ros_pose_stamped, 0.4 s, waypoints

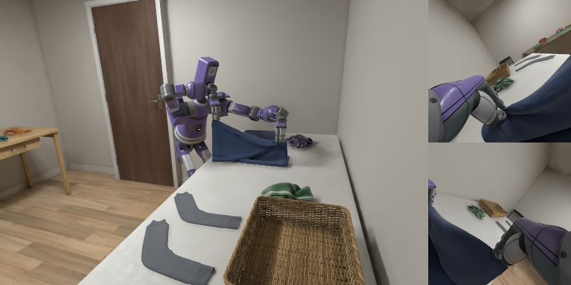R 503 -86 1050, 25 -11 -96, 89 -36 28, 0, tips 14 45 122, 21 48 125, 5 50 127, -12 47 122. L 778 163 921, 26 -31 -91, -71 58 -40, 0, tips 16 -37 124, 22 -50 125, 3 -47 125, -12 -47 122. Base. Camera 1892 -884 1393, -84 46 -30, 49 87 -5
right_pose: {position: {x: 0.5030, y: -0.0860, z: 1.0501}, orientation: {x: 0.822, y: 0.553, z: 0.075, w: 0.117}}
right_gripper: {position: 0.0000}
right_thumb: {thumb_x: 0.0142, thumb_y: 0.0447, thumb_z: 0.1225}
right_index: {index_x: 0.0215, index_y: 0.0485, index_z: 0.1251}
right_middle: {middle_x: 0.0049, middle_y: 0.0500, middle_z: 0.1268}
right_ring: {ring_x: -0.0123, ring_y: 0.0467, ring_z: 0.1219}
left_pose: {position: {x: 0.7781, y: 0.1635, z: 0.9208}, orientation: {x: -0.412, y: 0.887, z: -0.201, w: 0.055}}
left_gripper: {position: 0.0000}
left_thumb: {thumb_x: 0.0157, thumb_y: -0.0369, thumb_z: 0.1236}
left_index: {index_x: 0.0217, index_y: -0.0497, index_z: 0.1255}
left_middle: {middle_x: 0.0026, middle_y: -0.0467, middle_z: 0.1250}
left_ring: {ring_x: -0.0124, ring_y: -0.0472, ring_z: 0.1219}
base: {forward: 0.0000, left: 0.0000, turn_left: 0.000}

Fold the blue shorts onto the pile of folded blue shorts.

right_pose: {position: {x: 0.4860, y: -0.0651, z: 1.0436}, orientation: {x: 0.822, y: 0.553, z: 0.075, w: 0.117}}
right_thumb: {thumb_x: 0.0204, thumb_y: 0.0773, thumb_z: 0.1030}
right_index: {index_x: 0.0181, index_y: 0.0247, index_z: 0.1121}
right_middle: {middle_x: 0.0049, middle_y: 0.0354, middle_z: 0.1181}
right_ring: {ring_x: -0.0124, ring_y: 0.0477, ring_z: 0.1219}
left_pose: {position: {x: 0.7716, y: 0.1717, z: 0.9156}, orientation: {x: -0.413, y: 0.887, z: -0.201, w: 0.055}}
left_thumb: {thumb_x: 0.0205, thumb_y: -0.0734, thumb_z: 0.1038}
left_index: {index_x: 0.0176, index_y: -0.0244, index_z: 0.1123}
left_middle: {middle_x: 0.0050, middle_y: -0.0359, middle_z: 0.1182}
left_ring: {ring_x: -0.0124, ring_y: -0.0482, ring_z: 0.1220}
base: {forward: 0.0002, left: -0.0003, turn_left: 0.000}
